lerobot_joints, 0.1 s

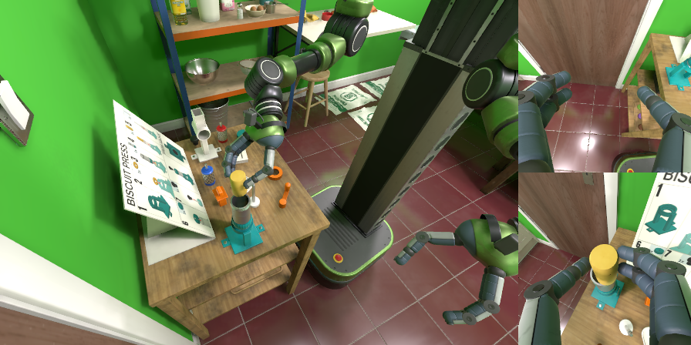R joints -12 -1 94 57 -60 45, 595 -6 257, 76 30 -58, 36 -93 -1, 30, tips 0 -24 145, 12 24 147, -12 23 147. L joints 51 -14 105 63 -102 19, 438 355 242, 81 -9 -57, -11 -99 0, 82, tips 0 50 146, 12 -49 147, -12 -49 147. Torso joints 817. Base. Camera 743 302 662, -36 -55 -76, -85 53 1
{"right_j1.pos": -12.5, "right_j2.pos": -0.6, "right_j3.pos": 94.0, "right_j4.pos": 57.4, "right_j5.pos": -60.4, "right_j6.pos": 45.3, "right_grip.pos": 24, "right_thumb_x.pos": 0.0, "right_thumb_y.pos": -24.2, "right_thumb_z.pos": 145.1, "right_index_x.pos": 11.5, "right_index_y.pos": 23.6, "right_index_z.pos": 146.7, "right_middle_x.pos": -11.5, "right_middle_y.pos": 23.0, "right_middle_z.pos": 146.8, "left_j1.pos": 50.9, "left_j2.pos": -14.0, "left_j3.pos": 104.5, "left_j4.pos": 63.5, "left_j5.pos": -102.0, "left_j6.pos": 18.9, "left_grip.pos": 65, "left_thumb_x.pos": 0.0, "left_thumb_y.pos": 50.1, "left_thumb_z.pos": 145.7, "left_index_x.pos": 11.5, "left_index_y.pos": -48.8, "left_index_z.pos": 147.0, "left_middle_x.pos": -11.5, "left_middle_y.pos": -48.8, "left_middle_z.pos": 147.0, "t1.pos": 816.8, "forward.pos": 0.0, "left.pos": 0.0, "turn_left.pos": 0.0}

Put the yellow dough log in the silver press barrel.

{"right_j1.pos": -13.4, "right_j2.pos": 0.8, "right_j3.pos": 90.8, "right_j4.pos": 58.4, "right_j5.pos": -59.5, "right_j6.pos": 42.8, "right_grip.pos": 12, "right_thumb_x.pos": 0.0, "right_thumb_y.pos": -21.4, "right_thumb_z.pos": 144.5, "right_index_x.pos": 11.5, "right_index_y.pos": 21.8, "right_index_z.pos": 146.4, "right_middle_x.pos": -11.5, "right_middle_y.pos": 20.1, "right_middle_z.pos": 146.0, "left_j1.pos": 51.0, "left_j2.pos": -14.0, "left_j3.pos": 104.6, "left_j4.pos": 63.5, "left_j5.pos": -102.0, "left_j6.pos": 18.8, "left_grip.pos": 65, "left_thumb_x.pos": 0.0, "left_thumb_y.pos": 50.3, "left_thumb_z.pos": 145.7, "left_index_x.pos": 11.5, "left_index_y.pos": -49.2, "left_index_z.pos": 147.0, "left_middle_x.pos": -11.5, "left_middle_y.pos": -49.2, "left_middle_z.pos": 147.0, "t1.pos": 816.9, "forward.pos": 0.1, "left.pos": 0.0, "turn_left.pos": 0.0}
